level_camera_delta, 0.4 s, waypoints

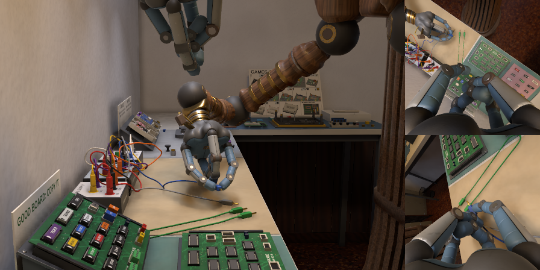R 35 321 1088, 22 69 -69, -22 73 65, 0, tips 0 20 150, 13 0 176, 0 -24 106, -14 1 176. L -13 19 810, 21 93 31, 97 -15 -20, 0, tips 0 -20 150, 20 0 179, 0 25 107, -20 0 179. Base. Camera 383, 0 18 98, 100 0 0

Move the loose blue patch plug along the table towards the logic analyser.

R519479566503465501500t500505494i488501492m500499507r513500492 L500500500t500494491i500500500m500501507r500500499 B500500500
